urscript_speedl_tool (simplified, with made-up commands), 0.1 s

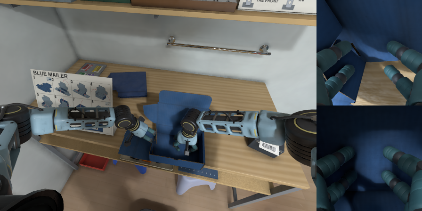R 126 649 303, 0 100 0, -98 0 17, 35, tips 19 -26 131, 19 25 131, -19 25 131, -19 -25 131. L -54 629 354, 36 92 17, -82 22 54, 43, tips 19 29 131, 19 -30 131, -19 -29 131, -19 30 131. Base. Camera 1497, 0 75 66, 100 0 0

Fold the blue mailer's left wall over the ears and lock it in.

right: speedl(in_tool([0.000, 0.000, 0.000, 0.00, 0.00, 0.00]), a=5)
right: rq_move(174)
right: set_thumb([0.001, 0.012, 0.008])
right: set_index([0.000, 0.000, 0.000])
right: set_middle([0.000, 0.000, 0.000])
right: set_ring([0.000, 0.000, 0.000])
left: speedl(in_tool([-0.042, -0.113, 0.051, 0.09, 0.13, -0.90]), a=5)
left: rq_move(157)
left: set_thumb([0.000, 0.000, 0.000])
left: set_index([0.000, 0.000, 0.000])
left: set_middle([0.000, 0.000, 0.000])
left: set_ring([0.000, 0.000, 0.000])
set_base([0.000, 0.000, 0.00])
